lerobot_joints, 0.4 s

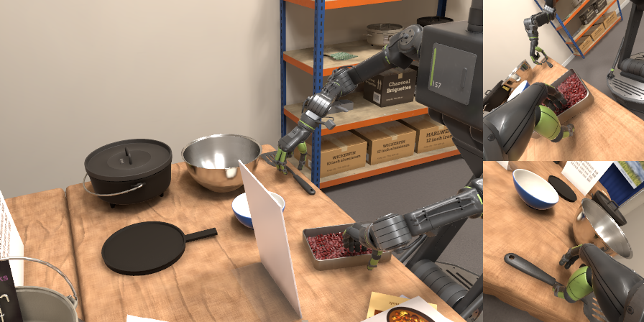R joints 31 51 -47 113 28 -69 51, 480 -236 804, 0 1 -100, 100 0 0, 41, tips 16 19 124, 23 75 125, 6 75 125, -10 40 66, -21 39 60. L joints 56 34 -54 45 108 -89 -103, 517 239 790, -3 -20 -98, 23 95 -20, 44, tips 15 -18 124, 21 -76 125, 4 -77 125, -12 -77 122, -27 -78 110. Torso joints 404. Camera 1132 1054 1558, -31 -84 -45, -93 37 -5
{"right_j1.pos": 30.8, "right_j2.pos": 50.7, "right_j3.pos": -47.2, "right_j4.pos": 112.6, "right_j5.pos": 28.2, "right_j6.pos": -69.2, "right_j7.pos": 51.1, "right_grip.pos": 42, "right_thumb_x.pos": 15.5, "right_thumb_y.pos": 19.4, "right_thumb_z.pos": 124.0, "right_index_x.pos": 23.5, "right_index_y.pos": 75.1, "right_index_z.pos": 125.2, "right_middle_x.pos": 6.0, "right_middle_y.pos": 75.0, "right_middle_z.pos": 124.9, "right_ring_x.pos": -9.7, "right_ring_y.pos": 39.7, "right_ring_z.pos": 66.1, "right_little_x.pos": -21.2, "right_little_y.pos": 38.9, "right_little_z.pos": 59.7, "left_j1.pos": 55.8, "left_j2.pos": 33.8, "left_j3.pos": -53.9, "left_j4.pos": 45.4, "left_j5.pos": 107.8, "left_j6.pos": -89.4, "left_j7.pos": -103.0, "left_grip.pos": 45, "left_thumb_x.pos": 15.1, "left_thumb_y.pos": -17.9, "left_thumb_z.pos": 124.1, "left_index_x.pos": 21.0, "left_index_y.pos": -76.3, "left_index_z.pos": 125.2, "left_middle_x.pos": 4.1, "left_middle_y.pos": -76.6, "left_middle_z.pos": 125.4, "left_ring_x.pos": -12.4, "left_ring_y.pos": -76.7, "left_ring_z.pos": 121.7, "left_little_x.pos": -27.3, "left_little_y.pos": -78.4, "left_little_z.pos": 109.6, "t1.pos": 404.1}

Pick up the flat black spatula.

{"right_j1.pos": 28.6, "right_j2.pos": 48.8, "right_j3.pos": -48.6, "right_j4.pos": 113.0, "right_j5.pos": 24.4, "right_j6.pos": -68.9, "right_j7.pos": 52.8, "right_grip.pos": 43, "right_thumb_x.pos": 15.5, "right_thumb_y.pos": 19.1, "right_thumb_z.pos": 123.9, "right_index_x.pos": 23.4, "right_index_y.pos": 75.3, "right_index_z.pos": 125.2, "right_middle_x.pos": 6.0, "right_middle_y.pos": 75.2, "right_middle_z.pos": 125.0, "right_ring_x.pos": -9.8, "right_ring_y.pos": 39.8, "right_ring_z.pos": 65.3, "right_little_x.pos": -20.5, "right_little_y.pos": 38.9, "right_little_z.pos": 59.8, "left_j1.pos": 55.8, "left_j2.pos": 33.7, "left_j3.pos": -53.9, "left_j4.pos": 45.2, "left_j5.pos": 107.8, "left_j6.pos": -89.4, "left_j7.pos": -103.1, "left_grip.pos": 45, "left_thumb_x.pos": 15.3, "left_thumb_y.pos": -17.2, "left_thumb_z.pos": 124.1, "left_index_x.pos": 21.0, "left_index_y.pos": -76.3, "left_index_z.pos": 125.0, "left_middle_x.pos": 4.1, "left_middle_y.pos": -76.7, "left_middle_z.pos": 125.9, "left_ring_x.pos": -12.5, "left_ring_y.pos": -77.1, "left_ring_z.pos": 121.7, "left_little_x.pos": -27.3, "left_little_y.pos": -79.2, "left_little_z.pos": 109.4, "t1.pos": 404.2}
